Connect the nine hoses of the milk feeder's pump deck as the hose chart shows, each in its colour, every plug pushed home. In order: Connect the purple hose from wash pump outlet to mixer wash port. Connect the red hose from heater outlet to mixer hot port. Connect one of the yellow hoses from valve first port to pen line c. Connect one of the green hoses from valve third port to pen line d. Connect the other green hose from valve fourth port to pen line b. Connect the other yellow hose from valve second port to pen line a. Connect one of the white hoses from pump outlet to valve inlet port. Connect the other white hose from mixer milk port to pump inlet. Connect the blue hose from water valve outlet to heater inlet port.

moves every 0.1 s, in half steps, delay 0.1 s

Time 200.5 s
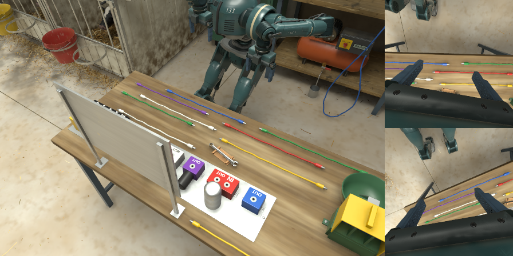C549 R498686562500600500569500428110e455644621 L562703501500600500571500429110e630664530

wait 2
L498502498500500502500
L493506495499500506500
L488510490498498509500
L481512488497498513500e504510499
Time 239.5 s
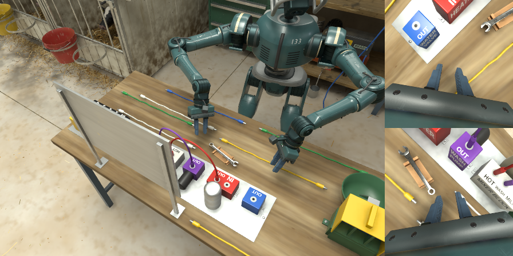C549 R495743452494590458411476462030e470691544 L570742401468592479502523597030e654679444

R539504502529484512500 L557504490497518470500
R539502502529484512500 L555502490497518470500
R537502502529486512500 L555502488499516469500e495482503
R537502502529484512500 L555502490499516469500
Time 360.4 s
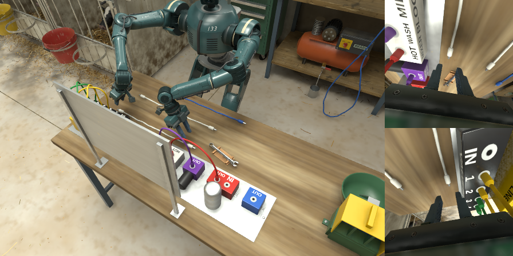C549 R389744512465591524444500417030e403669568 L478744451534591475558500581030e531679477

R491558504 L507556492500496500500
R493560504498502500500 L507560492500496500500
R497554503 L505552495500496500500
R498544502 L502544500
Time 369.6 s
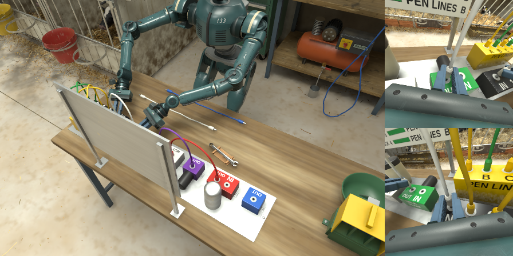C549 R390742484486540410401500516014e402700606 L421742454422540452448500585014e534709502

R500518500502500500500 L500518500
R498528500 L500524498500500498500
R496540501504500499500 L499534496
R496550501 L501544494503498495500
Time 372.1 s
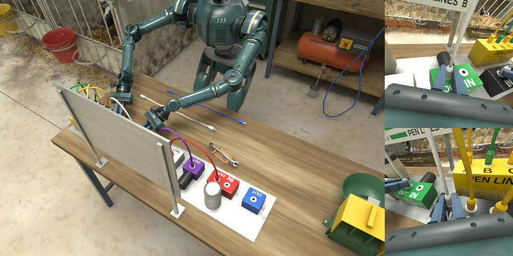C549 R390746485485540410401499516014e403703606 L420746454420538452449500586014e534712504

L507548494502496498500
L507552492
L507556492504498491500
L505558493510498481500
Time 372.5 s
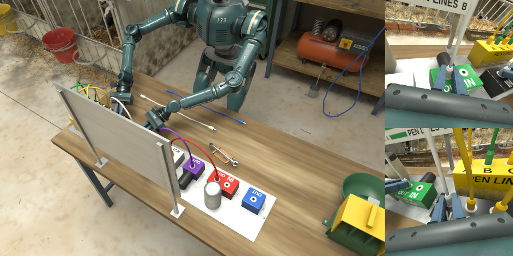C549 R390746485485540410401499516014e403704605 L420746454420534452448499586014e534715505

L504558491513496475500
L504552491508496482500
L505542493503496493500
L503528495500498498500
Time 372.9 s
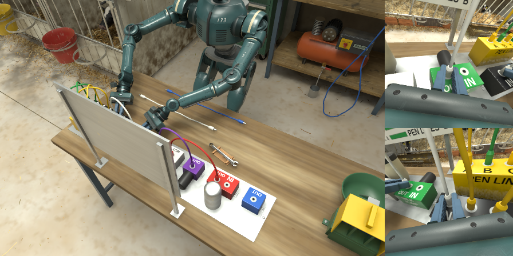C549 R390746485485540410401499516014e403704605 L420747454422540453448500586014e532710504

L502514498500498498500
L500504498500500500500e500494498
L498494498
L498492498498500502500
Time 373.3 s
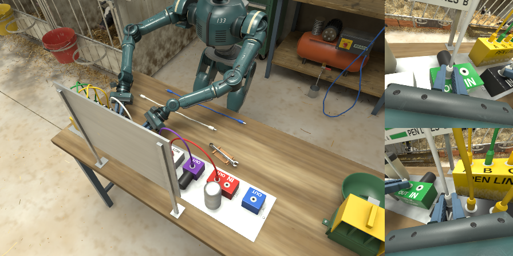C549 R390746485485540410401499516014e403703606 L420747454421539452448500585014e533711504

L498492498498500502500
hold
hold
R502496500498500500513 L500492498498500502513
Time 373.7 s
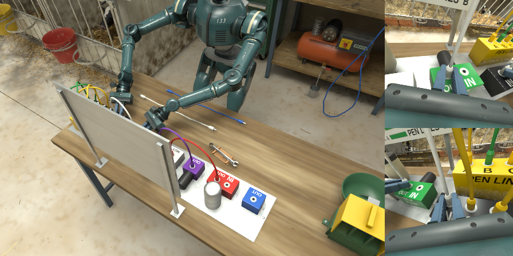C549 R390746485485541410401499516014e403703606 L420747454422540452448500585014e533710503

hold
hold
hold
hold
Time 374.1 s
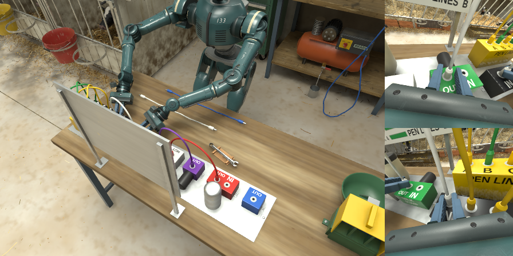C549 R391744484486540409401499515021e403703606 L420746454421539452448500585027e533710503

hold
R497504507 L503500503
R502496526 L521494514505500493500
R507490552 L544488525509500484500
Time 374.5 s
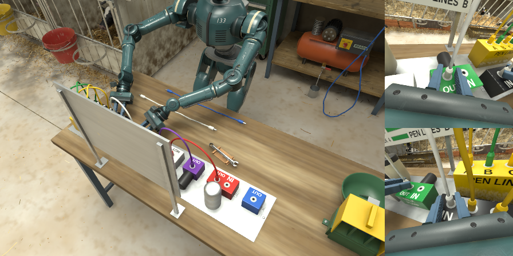C549 R391745485486540409401499516027e403703606 L420746454421539452448500585027e534711503

R513480577 L568480538510500481500
R515474589502498500503 L582478548508502482503
R518476584509494504500 L584478545506506480500e577458467
R521484569518490506500 L578486538505512474500
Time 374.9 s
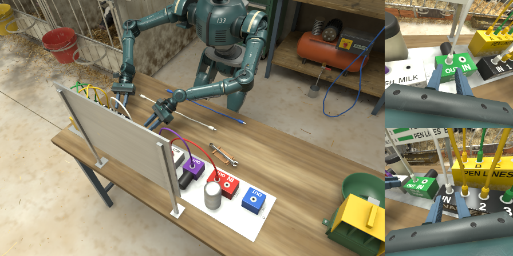C549 R393740502486541410401499515030e398701626 L436741463427552456449501586030e552702494

R520498547526486509500 L565496525502516471500
R519506529531482512500e494430493 L550506516501518469500
R517508521532482514500 L545510511499520467500
R516508519532482514500 L543506509499520467500
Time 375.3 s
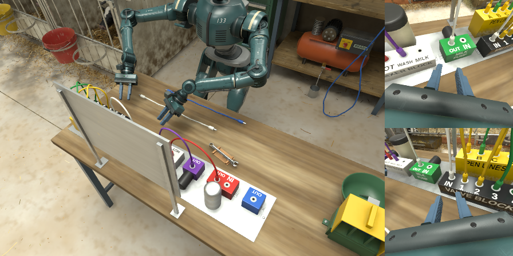C549 R398739512492557418401489503030e397688628 L449740468435567465460509591030e559693492

R519508520532482514500 L545506509499520467500
R517506521532482514500 L545506509499520469500
R517508521532482514500 L545506509499518469500
R516506519532482514500 L544504507499518469500
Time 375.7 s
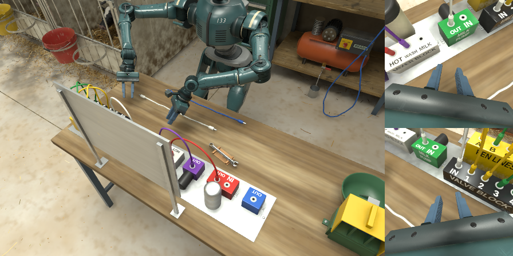C549 R402741516495574433403480485030e397681624 L458741470448581473478517596030e561688491

R517506521532482514500e506472472 L544506507499518469500
R515506521532484514500 L544506507497518470500
R515504521531484512500 L546504506497520470500
R515504521531482512500 L546502506499520469500
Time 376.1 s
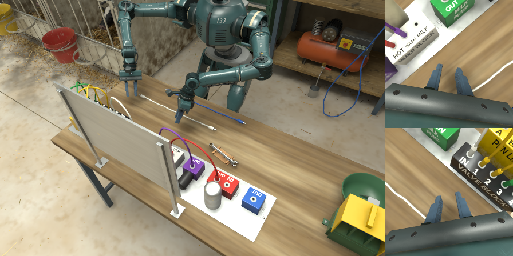C549 R405742521494587451409476467030e399676619 L468742472465591479496521598030e562684491

R515504521532482514500 L546504506499518469500
R515504521532484514500 L544504507499518469500
R513504522532484514500 L544502507499518469500
R513504522530482514500 L546502506497518470500
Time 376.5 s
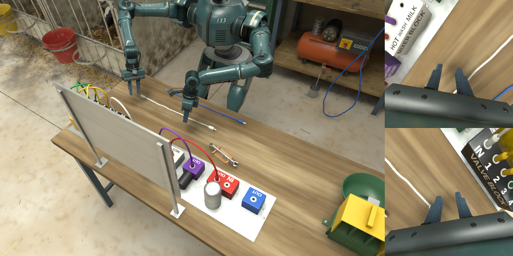C549 R409743526490596472417477450030e401672611 L478743474483597482515520597030e561681492

R515502521529482512500 L546502506497520470500
R515500523531484512500 L546500506499520469500
R513500522532484514500 L546500504499518469500
R513502522532482514500 L544500505497518470500
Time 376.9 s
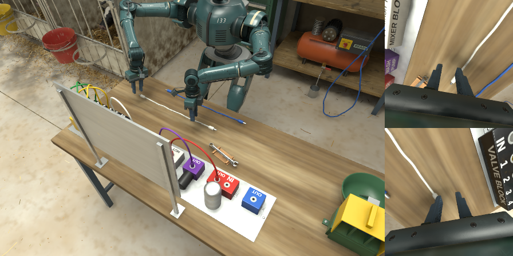C549 R412744531483598493426483435030e405669603 L489743476503598483533515593030e561678492

R513500522532482514500 L546500504497518468500
R513500522530484514500 L546500504499518469500
R513500520529484512500e524486462 L542500505500518471500
R510498516527486510500 L538500504498516474500
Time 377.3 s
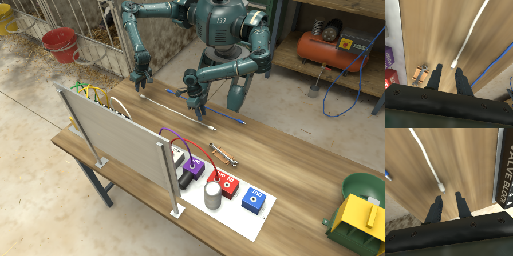C549 R415744536472595513437493422030e410667595 L499743477523595480549506587030e559676492

R507498513520488508500 L529498502498512480500
R506500509513492505500 L519498502499508486500
R503500505 L511500502
hold
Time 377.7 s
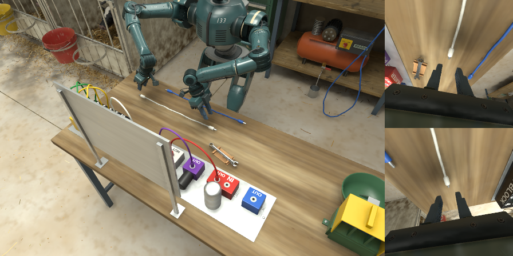C549 R416743538466591523444500417030e412666591 L504743477534591477556500583030e558676493

R500500500500500500500
R500500500
hold
hold
R497522503 L502520498
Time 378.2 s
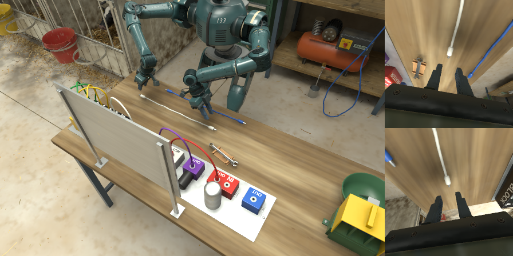C549 R416743538466591524444500417030e412666591 L504743477534591477556500583030e559676493

R493542506 L503544495
R491556506500500502500 L505558495500498498500e489524498
R491560504 L505560495e492520500
R495554503 L503554495500498500500
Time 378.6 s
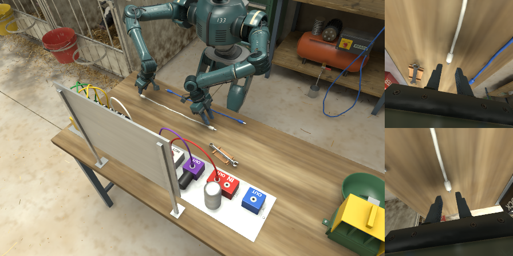C549 R414755539465591524444500417030e411671589 L505755476535591477556500583030e557680492

R497544503 L502544498
R500536500 L500536500
R500530500500502500500 L500530500
R500518500 L500518500
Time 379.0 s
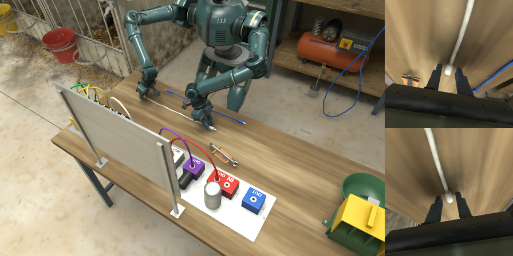C549 R414763540465591524443500418030e412676588 L506763476536591477555499584030e555685492

hold
L500502500
hold
R500502500500500500470 L500502500500500500470
hold
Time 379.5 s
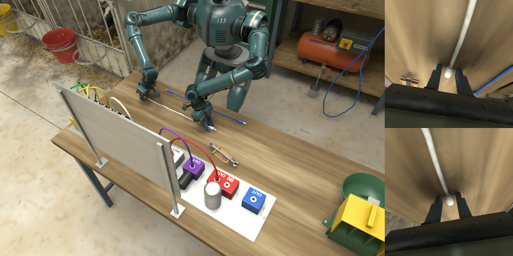C549 R414763540465590524443500418030e412677587 L506764476535591477555500584029e555685492

hold
hold
hold
hold
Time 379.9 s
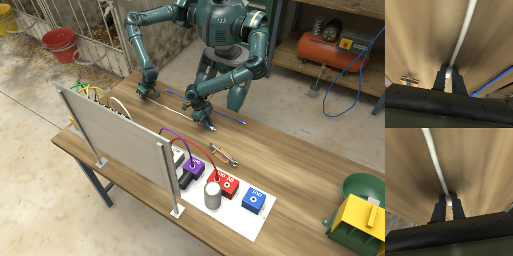C549 R414763540465590524443500418014e412677587 L506764476535591477555500584014e555685492

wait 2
R500490498491500498500 L500490500502500508500
R502478498482500494500 L498476500500498518500
R501464496476502491500 L496462499500498527500
R501456494471502488500 L494456499499498533500
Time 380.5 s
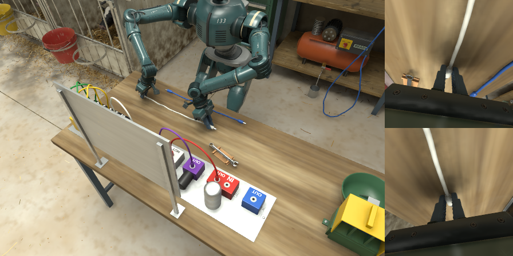C549 R414759539469594514442493419014e408674594 L505759476524594477554507584014e563682491

R500452490466502487500 L491454498499496535500
R501452485466504487500e477478564 L489452494500496537500
R500454482466506487500e482484557 L486454491500496537500
R499458476466506487500e484494550 L483458487502494536500
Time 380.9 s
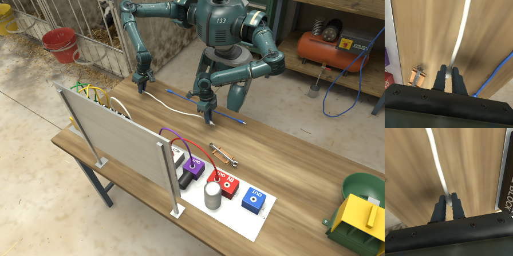C549 R414750537477597493439480423014e404670605 L503750475502597476549520585014e574680491

R496460472466508487500 L478460484502492536500
R496464470466510487500 L476462483500492537500
R495466468468510486500 L476466483501490534500
R495466466468510484500 L475468481501488534500
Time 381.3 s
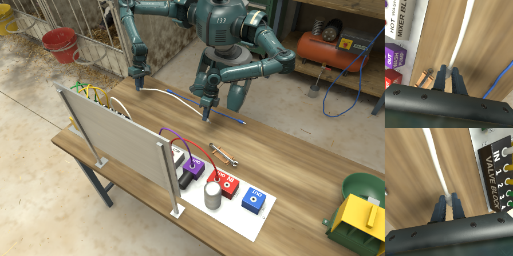C549 R413741531485594470432468434014e401670615 L499741471477594475536532588014e585680493

R496470464468512484500 L473470481501488534500
R498472462468514486500 L471472482504488536500
R498474462470514486500 L471472480503486534500
R495476460470514484500 L471476478505484534500
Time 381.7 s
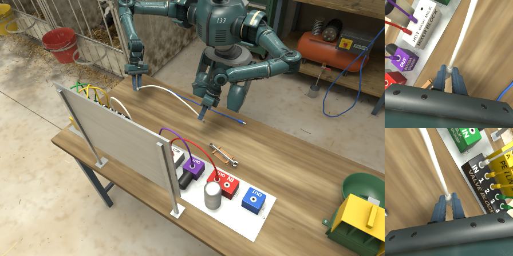C549 R413735523492586450422463449014e399672621 L493734467455586474518537591014e591682494

R497478460470516484500 L469478480505484534500
R497480460472516484500 L467480481505484532500
R499482459473516481500e499508496 L467482481507482531500
R499484459473518481500 L468482483509482531500
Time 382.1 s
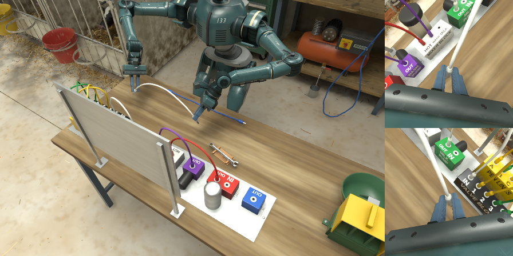C549 R412730513496572431411465469014e398676622 L485729462437572470495535593014e593686495

R501484459474520483500 L468484483509482531500
R502488461475520481500 L468488484509480531500
R504490460475520481500e498516492 L468490486509480531500e491514498
R504490462475520481500e500536482 L468490486510480528500
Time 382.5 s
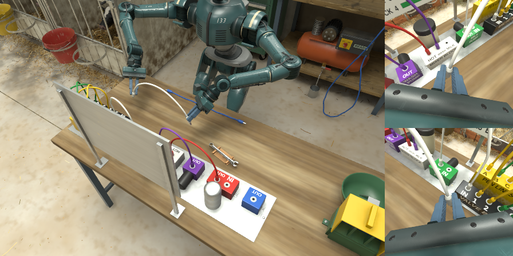C549 R412727505494561421405473487014e398679620 L479727458428560465476527593014e592688494

R506492464477520478500e500548482 L469492488512480528500
R506496464479520478500 L467494491514478528500
R507498458481520478500 L463498488514478526500
R505504448481520478500 L453504484514480526500
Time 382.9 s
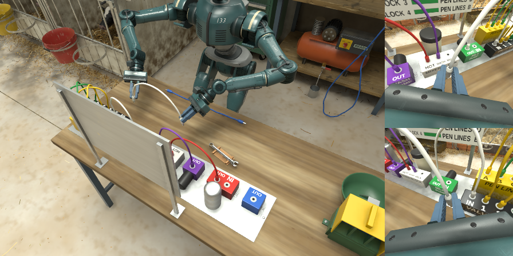C549 R414725496490548413401488505014e398687616 L472725456423548458458511590014e589693494

R498518427486516483500 L436518469510484518500
R491530410492510492500e530530420 L421528458506490511500
R486534409 L418532454
R486532419 L429532458e416504500
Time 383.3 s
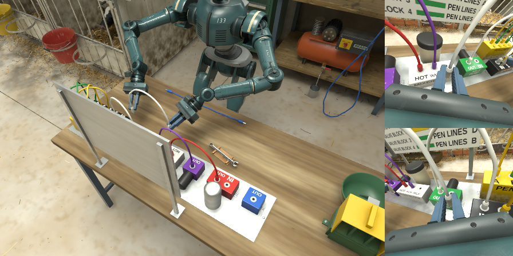C549 R412731477486542410401499515014e405697599 L455731447422542453449500586014e571703492

R488528435500500500500 L443528465
R488524447 L454524469
R489522457 L461522474
R490518465 L471518480
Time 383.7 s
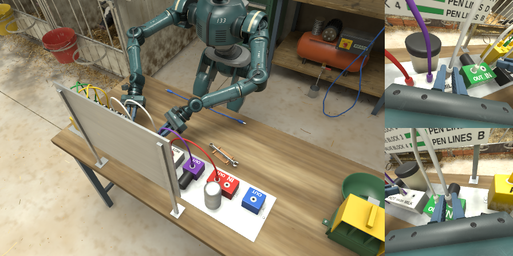C549 R410737465486542410401500515014e412699587 L445737440422541453449500586014e557703493

R496510480 L485510487
hold
hold
hold
R498500500
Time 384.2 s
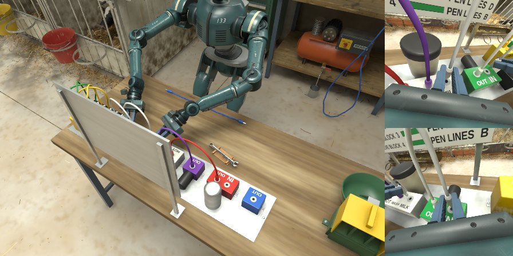C549 R409738462486542410401500516014e414699584 L443738438422541453448500586014e553703494

hold
R500502500496500501500 L498502502
R502506502494500501500 L499506504
R505508503494500499500 L499508506502500498500
R502506502 L499508504
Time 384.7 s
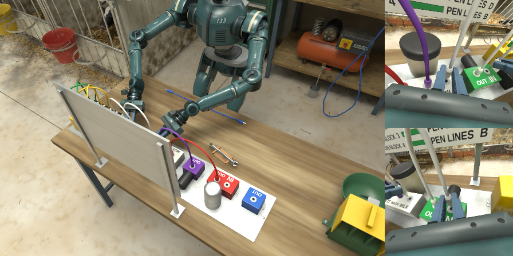C549 R409739462485539409401500516014e414703586 L443739439422542453448500586014e553704494

R500508500498500500500 L498508502
R500512500 L500512500
R502514500 L500512500
R502512500 L500514500
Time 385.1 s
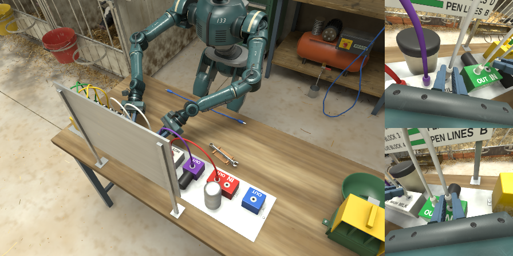C549 R410741463485538409401500516014e414706586 L442741439422543453448500586014e553705495

R500518500 L502520498
R498526500502500500500 L502528498502500498500
R496536501504500499500 L502534498503498495500
R494546499506502499500 L503546497
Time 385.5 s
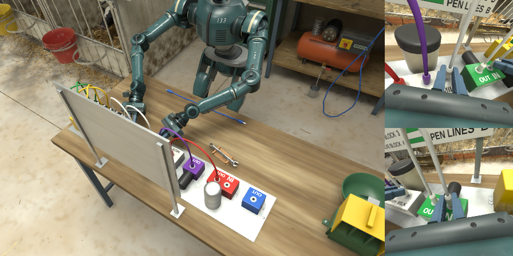C549 R410743462486537408401500515014e416708585 L442743439422542453449500586014e552707495

R494550501 L505548497
R492560502e509512494 L505560495505498493500
R492566502 L505564493
R492568502514502499500 L505562493508498488500
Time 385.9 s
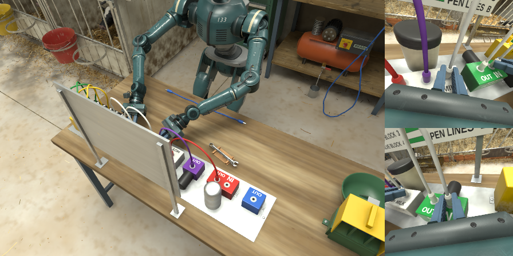C549 R410745462486534407401500515014e417710585 L443746439421540453448500585014e551709496

R494566499520502498500 L503564493509498484500e482484500
R492560500522502497500 L503564493510498479500e477474499
R492552500518502498500 L503556495509498484500e490490500
R494542501510502500500 L503544495506498490500e498504500
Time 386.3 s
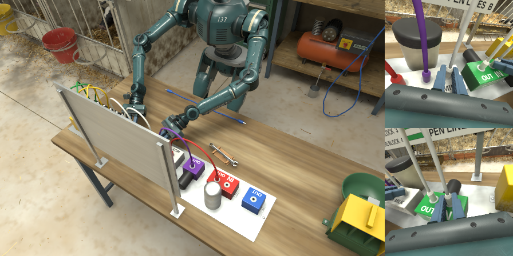C549 R410746462486538408401501515014e417707584 L442746439423543453448500586014e550705495

R496530501506502501500 L503530497503498495500
R496516501504502501500 L502516500502500498500
R498504500502500502500 L500504500500500498500
R500494502500500502500 L500492502498500500500
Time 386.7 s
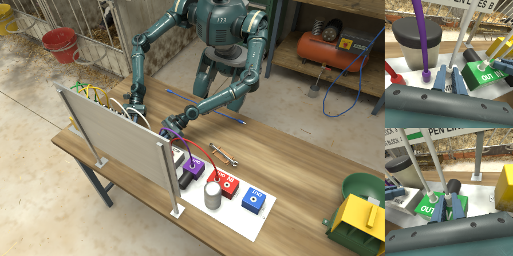C549 R410746462486538408401501515014e416708585 L442746439422543453448500586014e552706495

R500492502 L500490502
hold
hold
R500492502500500500513 L500490502498500502513
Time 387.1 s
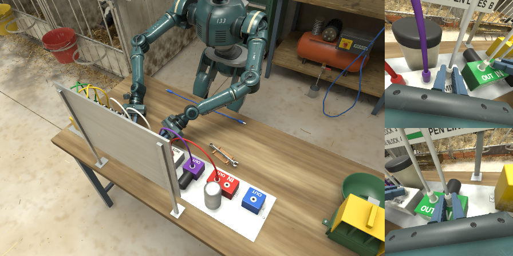C549 R410746462486538408401500515014e415708586 L442746439423543453448500586014e552707495

hold
L502498502500500500500
hold
R501500512502500502500 L511502506
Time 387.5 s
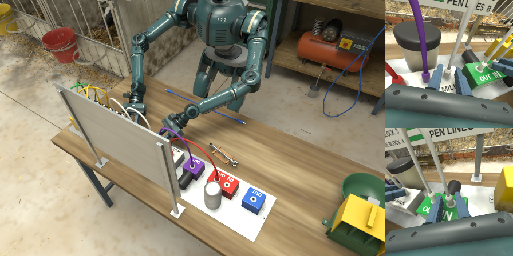C549 R410745463486538408401500515027e415707586 L442744439422542453448500586027e552706495

R506492538504500501500 L533494519
R510484563506500499500 L556484533
R512478583510500498500e452476570 L573476543e592502492
R513474589513498501503e454458571 L579474550501502496503
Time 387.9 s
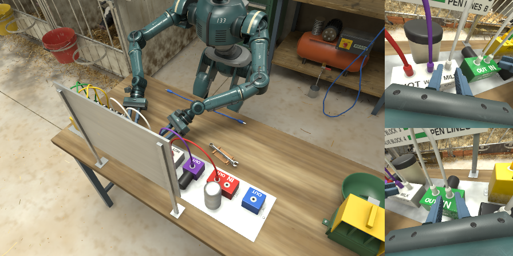C549 R412741475486542410401500515027e407705597 L453741446422542453448500585027e567708494

R513478585516492507500 L576480559504504489500
R508492572521484510500 L563492562504506483500
R502502555524480515500 L544502560505508476500
R499506543524478517500 L531508557506508472500
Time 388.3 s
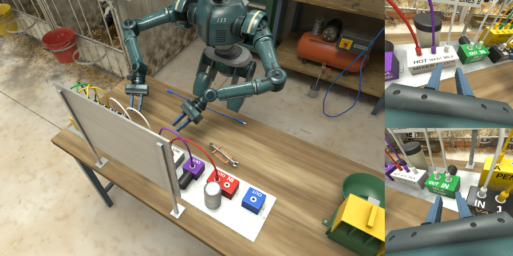C549 R413738491491553416401490505030e401693608 L467738459426552457452504587030e581703493

R500506539524476517500 L528510555508510470500
R498506537525476519500 L531510557508510472500e503464495
R498506539525476519500 L533508556506508472500
R498506539525478519500 L532508554506508472500
